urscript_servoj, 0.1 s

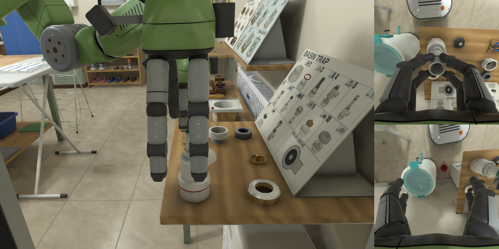R joints -2 -52 88 82 108 162 28, 364 -187 264, 0 0 -100, 14 99 0, 126, tips 18 -74 147, 18 74 147, -18 74 147, -18 -74 147. L joints -28 -13 39 91 107 161 40, 394 35 178, -1 2 -100, 9 100 2, 7, tips 19 12 146, 18 -11 145, -18 -11 145, -18 12 145. Torso joints 838. Base. Camera 348 -464 394, 6 91 -40, 100 -8 -3
servoj([-0.0398, -0.9141, 1.5427, 1.4238, 1.8798, 2.8229, 0.4865]) # right
rq_move(0) # right
set_thumb([0.018, -0.074, 0.147]) # right
set_index([0.018, 0.074, 0.147]) # right
set_middle([-0.018, 0.074, 0.147]) # right
set_ring([-0.018, -0.074, 0.147]) # right
servoj([-0.4868, -0.2341, 0.6846, 1.5855, 1.8738, 2.8150, 0.7031]) # left
rq_move(241) # left
set_thumb([0.019, 0.012, 0.146]) # left
set_index([0.018, -0.011, 0.145]) # left
set_middle([-0.018, -0.011, 0.145]) # left
set_ring([-0.018, 0.012, 0.145]) # left
set_torso([0.838])
set_base([0.000, 0.000, 0.0000])

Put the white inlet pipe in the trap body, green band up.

servoj([-0.0393, -0.9102, 1.5424, 1.4192, 1.8801, 2.8229, 0.4862]) # right
servoj([-0.4835, -0.2095, 0.6267, 1.6106, 1.9086, 2.7766, 0.7348]) # left
rq_move(255) # left
set_thumb([0.018, 0.009, 0.145]) # left
set_index([0.019, -0.007, 0.144]) # left
set_middle([-0.017, -0.009, 0.145]) # left
set_ring([-0.017, 0.008, 0.144]) # left
set_base([0.000, 0.000, -0.0001])
